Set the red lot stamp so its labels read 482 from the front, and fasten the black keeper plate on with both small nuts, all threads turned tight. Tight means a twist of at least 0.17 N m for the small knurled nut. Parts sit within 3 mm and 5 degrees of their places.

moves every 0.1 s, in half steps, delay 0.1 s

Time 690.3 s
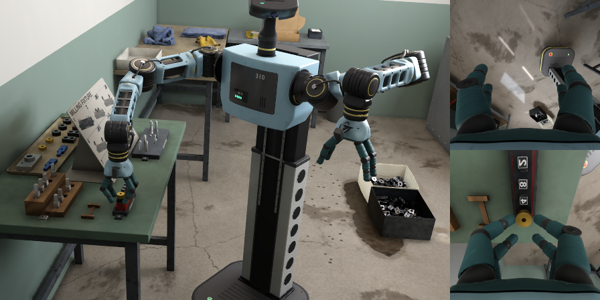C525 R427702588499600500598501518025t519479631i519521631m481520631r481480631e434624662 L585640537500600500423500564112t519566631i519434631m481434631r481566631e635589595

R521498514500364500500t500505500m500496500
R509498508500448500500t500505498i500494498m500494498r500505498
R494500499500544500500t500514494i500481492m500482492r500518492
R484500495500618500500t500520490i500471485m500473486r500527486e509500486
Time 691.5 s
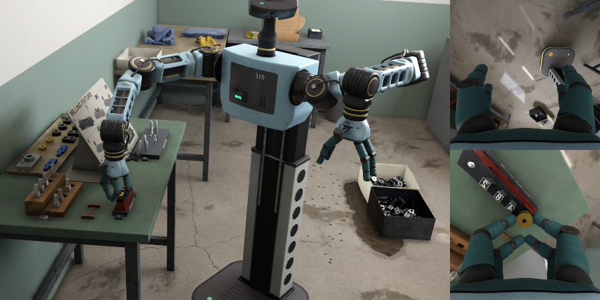C525 R424702589500600500583500444025t519479631i519520631m481508627r481491627e433623662 L585640537500600500423500564112t519566631i519434631m481434631r481566631e635589595

R522500493500356500500t500499500i500501500m500503500r500497500
R523500497500350500500t500501500m500507502r500494502
R524498505500348500500t500504500i500496500m500506504r500495504
R523498510500348500500r500496504
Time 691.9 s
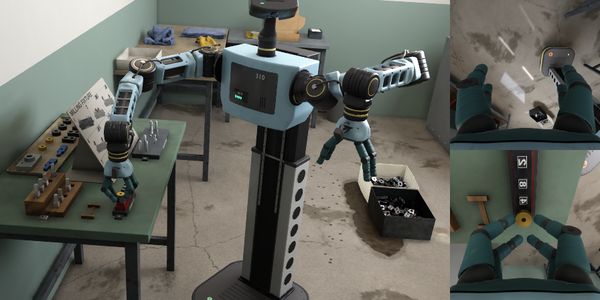C525 R428702588500600500598500517025t519479631i519521631m481513628r481487628e434623662 L585640537500600500423500564112t519566631i519434631m481434631r481566631e635589595

R521498514500364500500t500504500
R509500508500448500500t500501500i500500501m500502501r500498501
R493500500500544500500t500510497i500486495m500487495r500513495
R482500493500618500500t500519492i500472487m500474487r500526486
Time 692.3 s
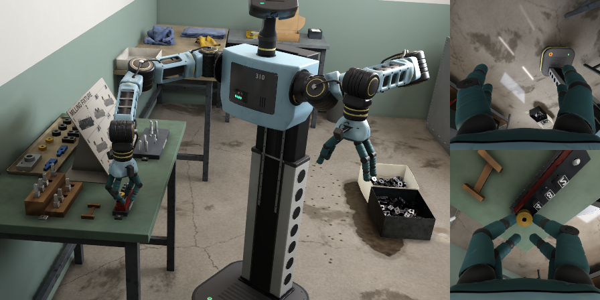C525 R429702589500600500587500549020t519481631i519517631m481511629r481490629e433624663 L585640537500600500423500564112t519566631i519434631m481434631r481566631e635589595

R478500497500644500500t500517492i500475488m500477488r500523488
R476498501500652500500t500517493m500485492r500515492e507494492
R476498508498652501500t500513496i500482493m500490495r500510495
R478498514498652501500t500504499i500494498m500497498r500504498
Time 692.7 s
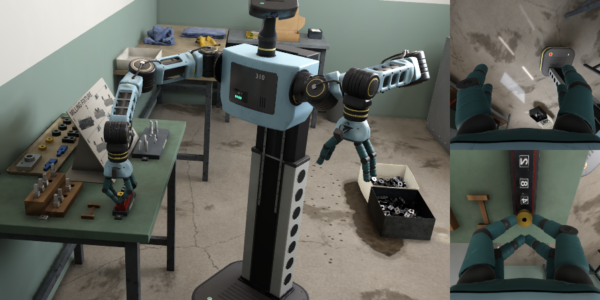C525 R425702588500600500597500474018t518482630i519517631m481506627r481495627e434623661 L585640537500600500423500564112t519566631i519434631m481434631r481566631e635589595

R483498518498636501500t500499500i500501500m500501500r500499500
R494498509500552500500t500497500i500503500m500503500r500497500
R507498500500458500500t500496500i500504500m500504500r500496500
R517498492500384500500m500503500
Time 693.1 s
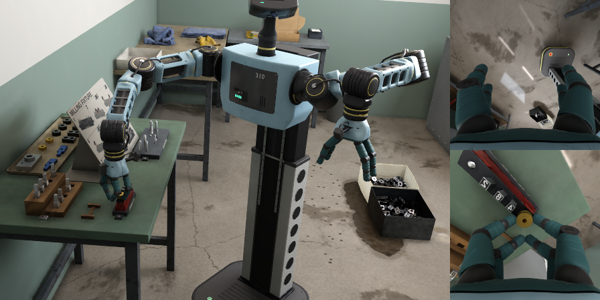C525 R424702589499600500583500444026t518478631i519521631m481509627r481491627e433623662 L585640537500600500423500564112t519566631i519434631m481434631r481566631e635589595

R522500493500356500500t500499500i500501500m500505501r500495501
R524500499500350500500t500501500m500508502r500491502
R524500505500348500500t501504500i500495500m500505503r500495503
R523498510500348500500r500497503
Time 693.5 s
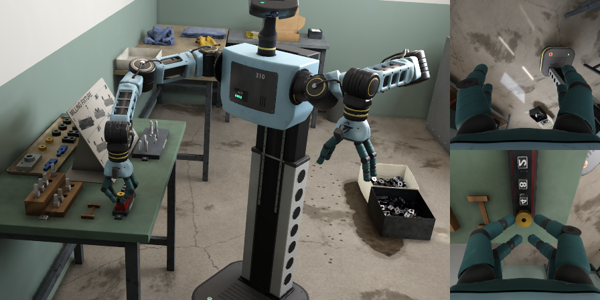C525 R428702589500600500596500529024t518479631i519520631m481515630r481485630e434624662 L585640537500600500423500564112t519566631i519434631m481434631r481566631e635589595

R520498513500364500500t500504500m500500502
R508498507500448500500t500504499i500494498m500496499r500504499
R494498499500544500500t500514494i500479490m500481491r500519491
R484500495500618500500t500522489i500467481m500470482r500530482e509496486
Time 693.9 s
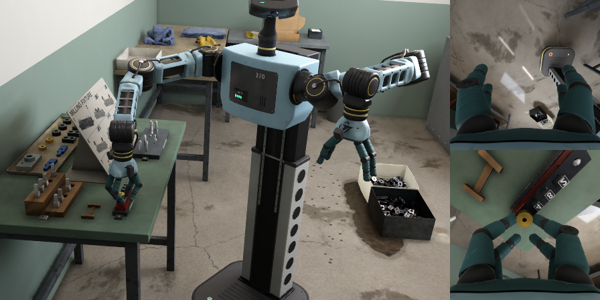C525 R429702589500600500587500549019t519482630i519517630m481507627r481493627e433624663 L585640537500600500423500564112t519566631i519434631m481434631r481566631e635589595

R478498497500644500500
R476498501500652500500t500522491i500468483m500480488r500520488
R478496507500652500500t500516494i500476489m500485492r500515492
R478496511498652501500t500505498i500491497m500495498r500505498
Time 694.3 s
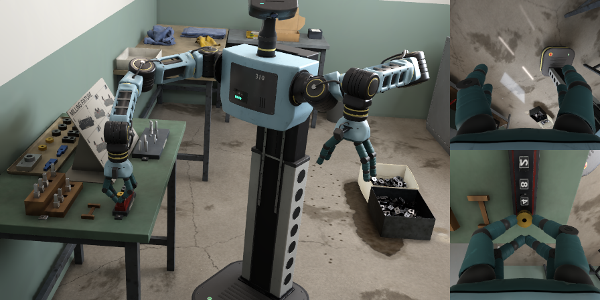C525 R425702589500600500597500474018t519482630i519516630m481505626r481495626e434623661 L585640537500600500423500564112t519566631i519434631m481434631r481566631e635589595

R482498516498642501500t500499500i500501500m500501500r500499500
R488498514498602501500t500497500i500503500m500503500r500497500
R494498509500554500500i500503500
hold
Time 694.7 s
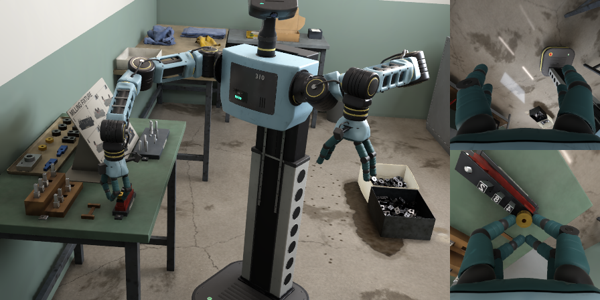C525 R423702590499600500560500420024t518479630i519519630m481508627r481492627e433623663 L585640537500600500423500564112t519566631i519434631m481434631r481566631e635589595

hold
R500500503
R500500503500492500500
R506500498500450500500
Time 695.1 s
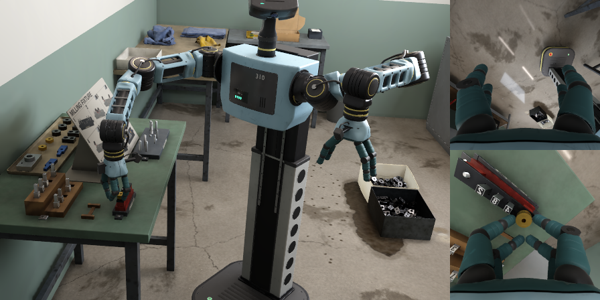C525 R423702590500600500561500421025t518479630i519520630m481508627r481492627e433623663 L585640537500600500423500564112t519566631i519434631m481434631r481566631e635589595

R512498493500402500500
R520498493500366500500t500501500m500507502r500492502
R524498495500352500500i500501500m500510503r500490503
R524500499500350500500t500500501m500510503r500489503
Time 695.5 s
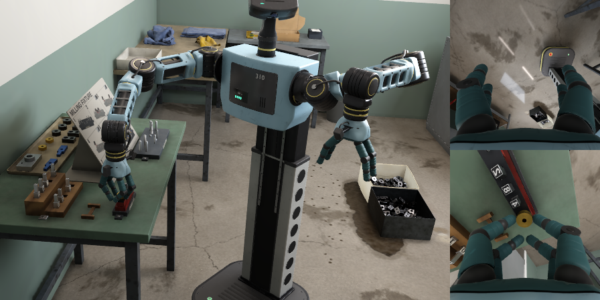C525 R426702589499600500599501484025t518479630i519520630m481515628r481485629e434624662 L585640537500600500423500564112t519566631i519434631m481434631r481566631e635589595

R524500505500348500500i500497501m500502503r500498503
R523500510500348500500t500498501m500500502r500501502
R520498513500366500500e495494506
R508498507500448500500t500503500i500497499m500498500r500502500
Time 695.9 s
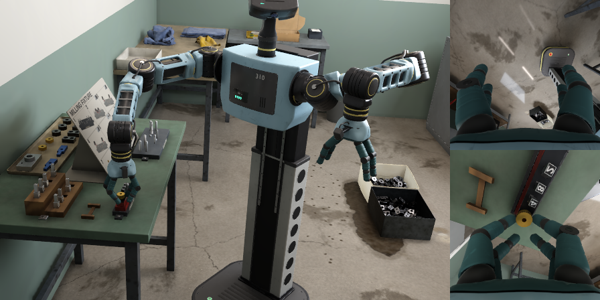C525 R430702589499600500582501557025t518478631i519518631m481516631r481484631e433624663 L585640537500600500423500564112t519566631i519434631m481434631r481566631e635589595

R493498500500544500500t500512496i500484493m500486494r500514494
R482498493500616500500t500522491i500471485m500473486r500527485
R476500495500644500500t500522490i500468482m500472483r500528483
R476498501500652500500t500519492i500470484m500482489r500518489
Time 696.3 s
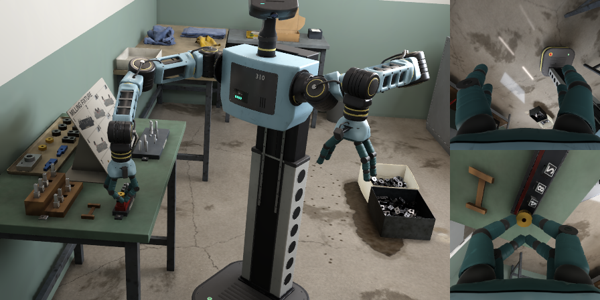C525 R428702588500600500598500519018t518482630i519516630m481505626r481495626e434624662 L585640537500600500423500564112t519566631i519434631m481434631r481566631e635589595

R476498508498652501500t500515495i500476489m500486493r500514493
R478498514498652501500t500505499i500492497m500495498r500505498
R483498518498636501500t500499500i500502500m500501500r500499500
R494498509500552500500t500497500i500504500m500503500r500497500
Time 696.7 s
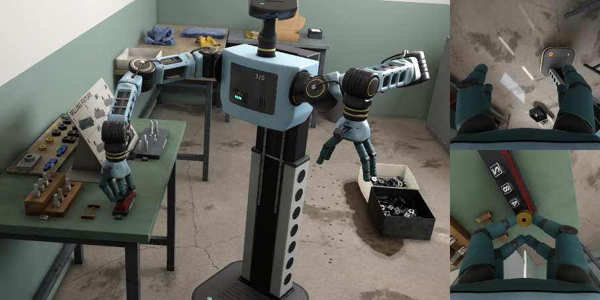C525 R424702589499600500577501436021t518481630i519518631m481506627r481494627e433623662 L585640537500600500423500564112t519566631i519434631m481434631r481566631e635589595

R507498500500456500500m500503500r500497500
R518498494500384500500
R522498493500356500500m500505501r500496501
R524500499500350500500t501501500i500501500m500509502r500491502e502500493
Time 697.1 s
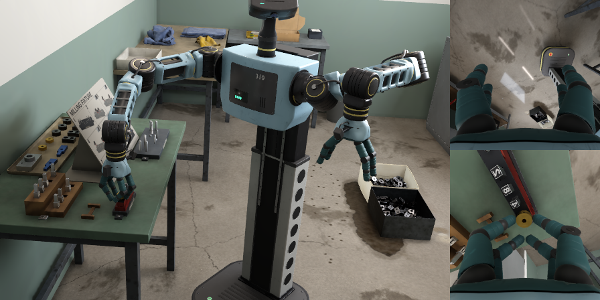C525 R426702589499600500596501473026t518478630i519520631m481509627r481491627e433624662 L585640537500600500423500564112t519566631i519434631m481434631r481566631e635589595

R524500505502348499500t501503501i500496501m500506504r500494504e502498499
R523500510500348500500e497496502
R520498513500364500500t500499500
R508500507500448500500t500504499i500493498m500496499r500505499
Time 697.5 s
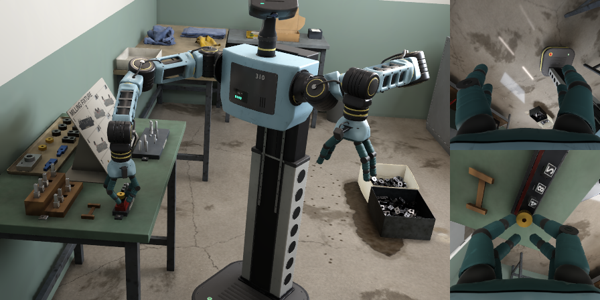C525 R429702589499600500582501557022t519480631i519518632m481516631r481485631e433623663 L585640537500600500423500564112t519566631i519434631m481434631r481566631e635589595

R494498499500544500500t500515494i500479490m500481491r500519491
R481498495500618500500t500524489i500468482m500470482r500530482
R478498497499644498500i500469482m500474484
R476498501500650500500t500521491i500470484m500481489r500519489
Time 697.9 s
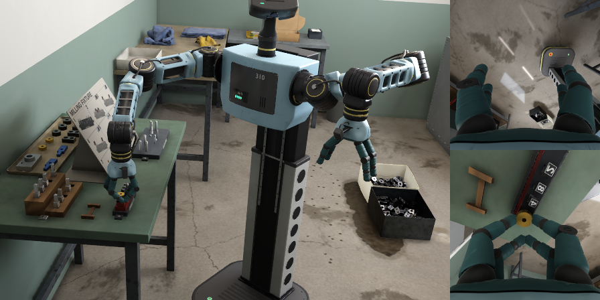C525 R428702588500600500598500518018t519482630i519516631m481505626r481495626e434624662 L585640537500600500423500564112t519566631i519434631m481434631r481566631e635589595

R476498508498650501500t500515495i500477489m500486493r500514493
R478498514498652501500t500505499i500492497m500495498r500505498
R482498516498636501500t500499500i500501500m500501500r500499500
R494498509500552500500t500497500i500503500m500503500r500497500
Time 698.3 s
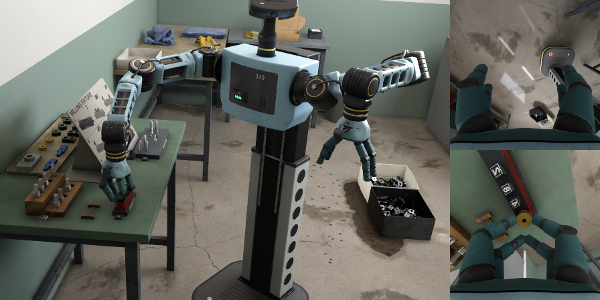C525 R424702589499600500577500436020t518481630i519517631m481506627r481494627e433623663 L585640537500600500423500564112t519566631i519434631m481434631r481566631e635589595

R507498500500456500500i500503500
R517498492500384500500
R521498494500356500500t500499500m500501500r500499500
R524500499500350500500e504496492
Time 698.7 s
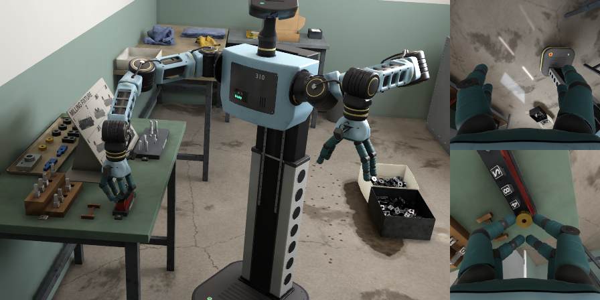C525 R426702589500600500599500484025t518478630i519520631m481509627r481492627e434624662 L585640537500600500423500564112t519566631i519434631m481434631r481566631e635589595

R524500505500348500500t500503501i500495500m500506504r500493504e500496500
R523500510500348500500m500506504
R520500513500364500500t500504500
R508498507500448500500i500494498m500497499r500503499
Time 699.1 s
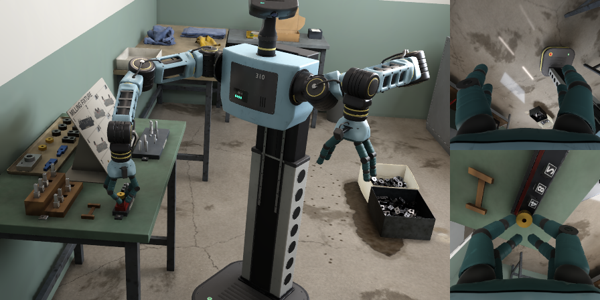C525 R430702590500600500577500563022t518480631i519518631m481514631r481486631e433623663 L585640537500600500423500564112t519566631i519434631m481434631r481566631e635589595

R494498499500544500500t500512495i500482492m500483492r500517492
R482498493500618500500t500519491i500471485m500473485r500527485
R476498495500644500500t500518492i500473486m500479488r500522488
R476498501500650500500i500473487m500483491r500517491
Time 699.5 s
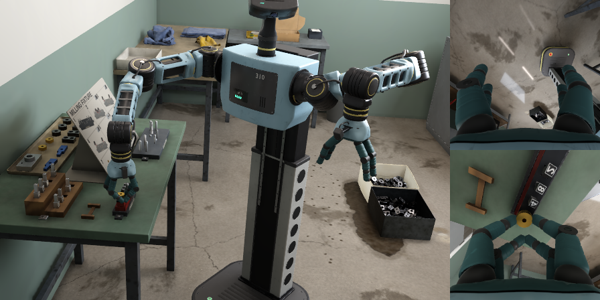C525 R427702589500600500598500518018t518482630i519516631m481505627r481495627e434624662 L585640537500600500423500564112t519566631i519434631m481434631r481566631e635589595

R478496507498652501500t500512496i500480491m500488494r500513494
R478496511498652501500t500504499i500493498m500496498r500504498
R482498516500644500500t500499500i500501500m500501500r500499500
R488498514500602500500t500497500i500503500m500503500r500497500
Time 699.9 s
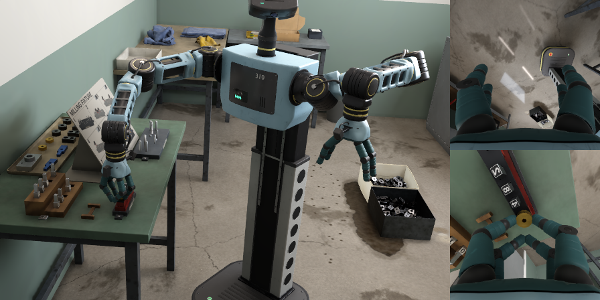C525 R424702589500600500576500435020t518481631i519517631m481506628r481494628e433623663 L585640537500600500423500564112t519566631i519434631m481434631r481566631e635589595

R494498509500554500500t500497500i500504500m500503500r500497500
hold
hold
Rt500501500m500508502r500492502
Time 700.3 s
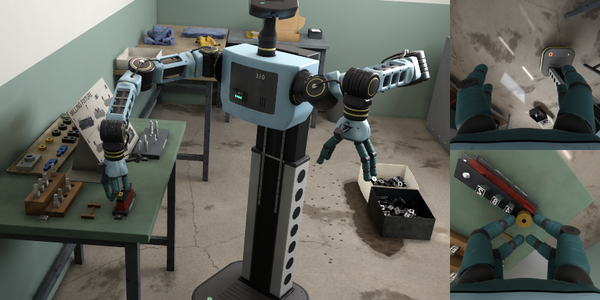C525 R423702590500600500559500419027t518478631i519521631m481509628r481491628e433623663 L585640537500600500423500564112t519566631i519434631m481434631r481566631e635589595

R500500503500492500500i500501500m500510502r500490502
R504500499500450500500t501500500m500510502r500490502e506496491
R514498495500402500500m500507502r500493502
R520498493500366500500
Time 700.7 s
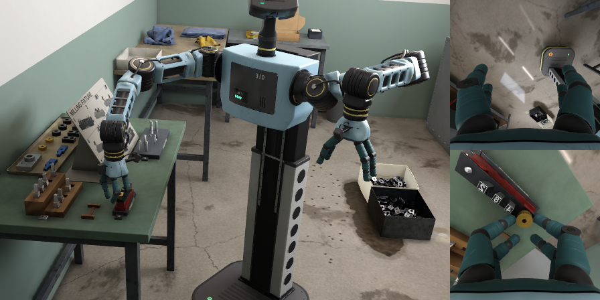C525 R424702590500600500576500435027t519478631i519521631m481519630r481481630e433623662 L585640537500600500423500564112t519566631i519434631m481434631r481566631e635589595

R524498495500352500500m500503501r500497501
R524500499500350500500
R524498505500348500500t500504500i500495500m500496500r500504500
R523498510500348500500
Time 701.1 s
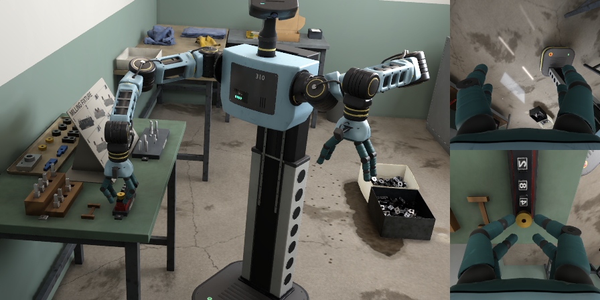C525 R428702589500600500598500518026t519478631i519521631m481521631r481479631e433623662 L585640537500600500423500564112t519566631i519434631m481434631r481566631e635589595

R520498513500364500500
R508500507500448500500t499500500i500499500m500499500r500501500
R494500499500544500500t500510497i500484494m500486495r500514495
R482500493500618500500t500520492i500471485m500473486r500528486
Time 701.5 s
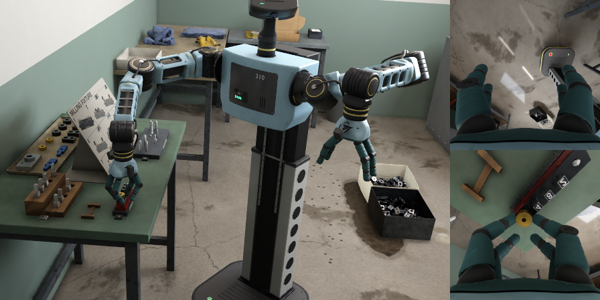C525 R429702589500600500582500557021t518480631i519518631m481515630r481485630e433624663 L585640537500600500423500564112t519566631i519434631m481434631r481566631e635589595

R478500494500644500500t500524489i500466480m500469482r500531481
R476498501500652500500t500524488i500466479
R476498508500652500500t500519492i500473486m500483490r500517490e502494496
R478498514498652501500t500506499i500490497m500494498r500506498e498488504
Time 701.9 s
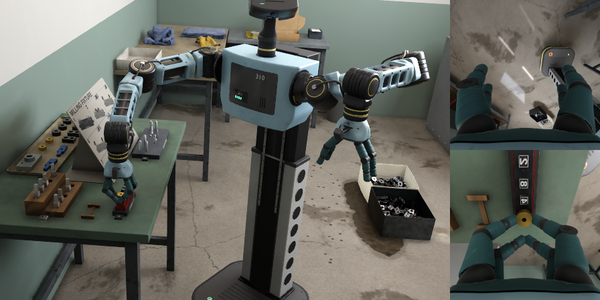C525 R425702589500600500593500463018t518482630i519516630m481506626r481495626e434624662 L585640537500600500423500564112t519566631i519434631m481434631r481566631e635589595

R482498519498642501500t500498500i500501500m500501500r500498500
R489498516498602501500t500496500i500503500m500503500r500497500
Ri500503500m500503500r500497500
R496498505500518500500r500498500
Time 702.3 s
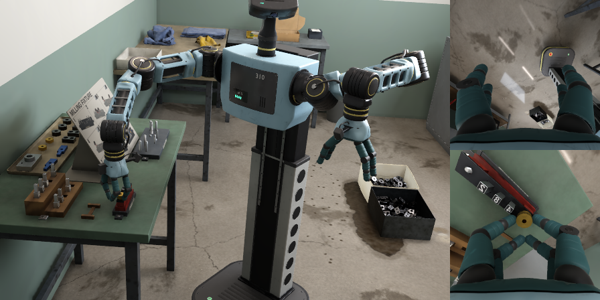C525 R423702591499600500560500420025t518478630i519520631m481508627r481492627e433622663 L585640537500600500423500564112t519566631i519434631m481434631r481566631e635589595

Rt500501500
Rt500501500i500501500m500508502r500492502
R501500502500492500500t500500501i500502500m500510503r500490503
R508500497500450500500m500510503r500489503
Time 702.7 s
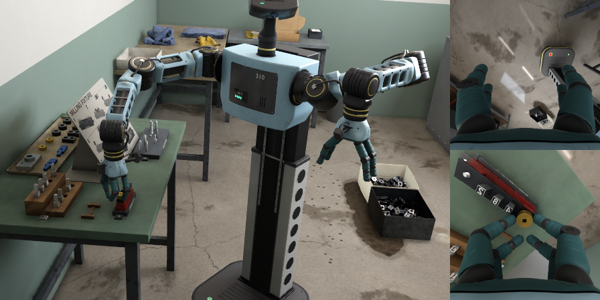C525 R423702590499600500560500420026t518479630i519521631m481514628r481486628e433622663 L585640537500600500423500564112t519566631i519434631m481434631r481566631e635589595

R514498492500402500500m500507502
R520498490500366500500m500505502r500495502
R522498493500352500500
R524500499500348500500
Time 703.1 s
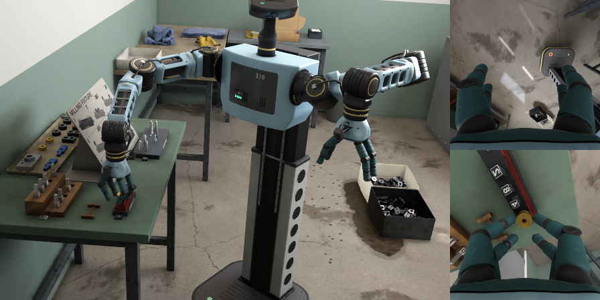C525 R426702589499600500596500473028t518478631i519522631m481521631r481479631e434623662 L585640537500600500423500564112t519566631i519434631m481434631r481566631e635589595

R525500506500348500500t500505500i500495500m500496500r500504500
R523500510500348500500m500495500r500505500
R520498513500366500500t500505500m500495500r500505500
R508498507500448500500t500502499i500499500m500499500r500501500
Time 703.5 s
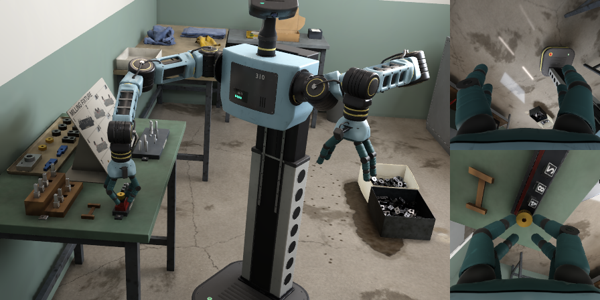C525 R429702589499600500582501557022t518481632i519519631m481517631r481482631e433624663 L585640537500600500423500564112t519566631i519434631m481434631r481566631e635589595

R494498499500544500500t500505498i500494498m500495498r500506498
R484500495500618500500t500509496i500487495m500489495r500511495
R479498496500644500500t500512496i500484494m500486494r500515494e509498486
R477498503500652500500r500511495e506496491
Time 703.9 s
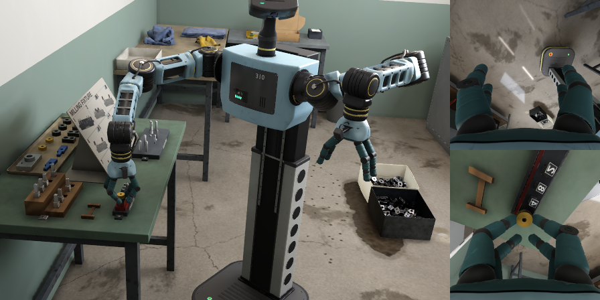C525 R428702588500600500598500518019t518482631i519517630m481509628r481491628e434624662 L585640537500600500423500564112t519566631i519434631m481434631r481566631e635589595

R478496507498652501500t500509497i500488496m500495498r500505498e502492496
R480498513497652500500t500503499i500496499m500502501r500498501
R482498516497636500500t500499500i500502500m500505502r500495502
R494498509499552498500t500497500i500504500m500507502r500493502
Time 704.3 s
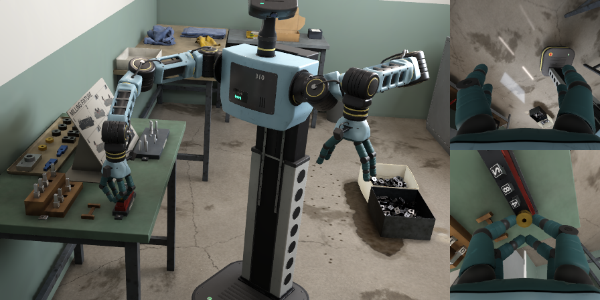C525 R423702590500600500572500430022t518480631i519518631m481509628r481491628e433623662 L585640537500600500423500564112t519566631i519434631m481434631r481566631e635589595

R507498500500456500500t500497500m500506501r500493501
R517498492500384500500
R521498491500356500500m500504501r500495501
R523500497500350500500t501500500m500506501r500494501
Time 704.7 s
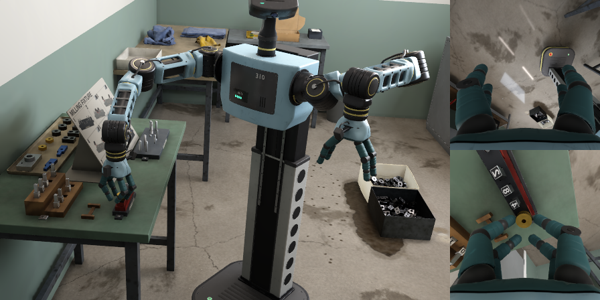C525 R426702588500600500599500484027t518478631i519521631m481515629r481485629e434624662 L585640537500600500423500564112t519566631i519434631m481434631r481566631e635589595

R524500505501348502500t501505500i500496500m500501502r500499502
R524500512501348502500
R521498514500364500500t500505500m500499502
R508498507500448500500t500501500i500500501m500501501r500499501
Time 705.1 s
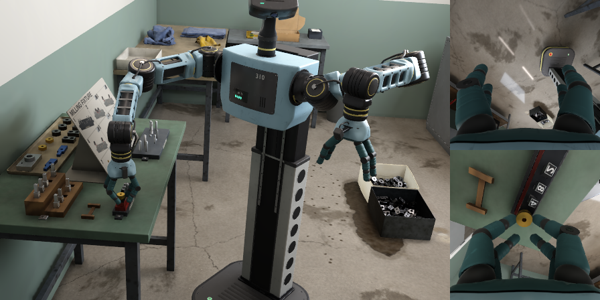C525 R430702590499600500577501563022t519480632i519518631m481516631r481484631e433624663 L585640537500600500423500564112t519566631i519434631m481434631r481566631e635589595

R494498499499544498500t500505498i500494498m500496498r500504498e504498489
R484500495500618500500t500509497i500488496m500489496r500510496
R479500496500644500500t500511495i500484493m500486494r500514494
R476498501500652500500t500511496i500485494
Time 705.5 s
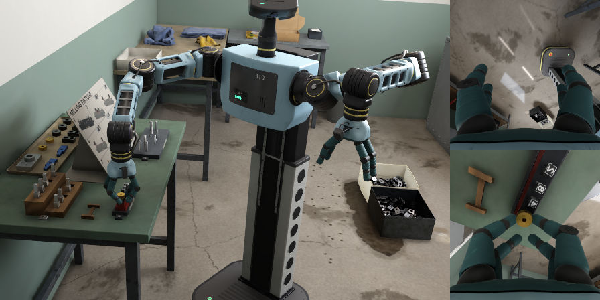C525 R428702588500600500598500518019t519481631i519517630m481508628r481491628e434624662 L585640537500600500423500564112t519566631i519434631m481434631r481566631e635589595

R476498508498652501500t500509497i500488496m500495498r500505498
R477498513498652501500t500503500i500496499m500502501r500498501
R482498516498644501500t500499501i500501501m500505502r500495502
R488498514500602500500t501497500i500503500m500507502r500493502
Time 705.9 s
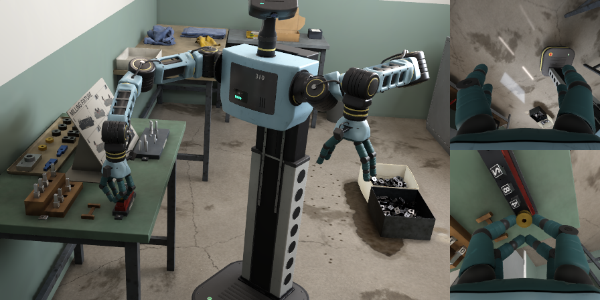C525 R423702590499600500570501429022t518480632i519518631m481509628r481491628e433623662 L585640537500600500423500564112t519566631i519434631m481434631r481566631e635589595

R494498509499554498500t500497500i500503500m500506501r500494501
hold
Rt500499500m500505501r500495501
Ri500501500m500506502r500494502
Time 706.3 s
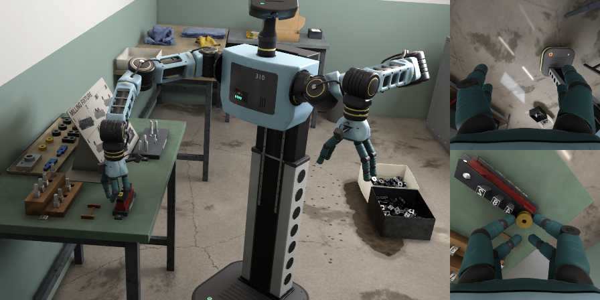C525 R423702590500600500559500419027t518478631i519520631m481515629r481485629e433623663 L585640537500600500423500564112t519566631i519434631m481434631r481566631e635589595

R501498502500492500500t500499500i500502500m500508502r500493502
R505498496500452500500i500502500m500507501r500494501
R510498493500408500500i500502500r500495501
R516500491500374500500
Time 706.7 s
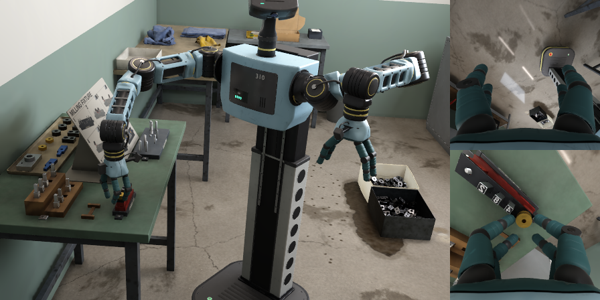C525 R424702590500600500576500435029t518477631i519522631m481521631r481479630e433624662 L585640537500600500423500564112t519566631i519434631m481434631r481566631e635589595

R521500494500360500500
R524500499500356500500
R525498503498356501500e499498498
R522498509498356501500e497492502
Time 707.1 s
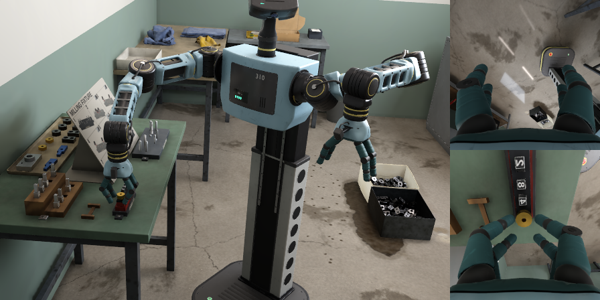C525 R427702588500600500599500512030t518477631i519523631m481522631r481477631e434624662 L585640537500600500423500564112t519566631i519434631m481434631r481566631e635589595

R520498513500364500500
R513500510500404500500
R506500508500450500500
hold
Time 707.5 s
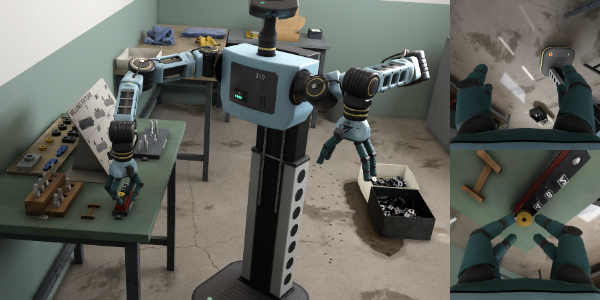C525 R430702590500600500573500568030t518477631i519523631m481522631r481477631e433623663 L585640537500600500423500564112t519566631i519434631m481434631r481566631e635589595

hold
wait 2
R498500504t500505500i500495500m500496501r500505500
hold
Rt500506500
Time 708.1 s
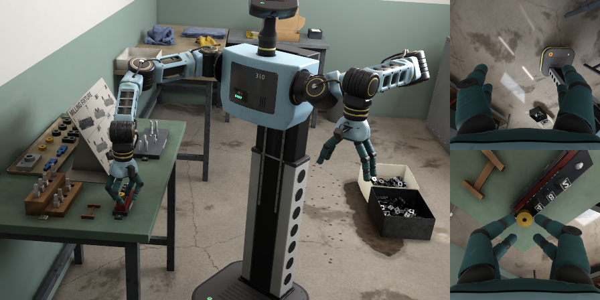C525 R430702590500600500572500569024t518480631i519520631m481520631r481480631e433623663 L585640537500600500423500564112t519566631i519434631m481434631r481566631e635589595

Rt500506500i500495500m500495500r500505500
Rt500500499i500499500m500494500r500505500
Rt500500499i500500499m500494500
Ri500500499m500494499r500505500
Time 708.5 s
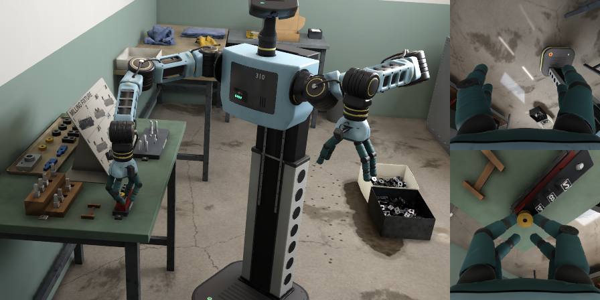C525 R430702590500600500572500569023t518481631i519519631m481514631r481486631e433623663 L585640537500600500423500564112t519566631i519434631m481434631r481566631e635589595

Rm500494500r500505500
Rm500494500r500505500
Rm500495500r500505500
Ri500501500m500495500r500505500
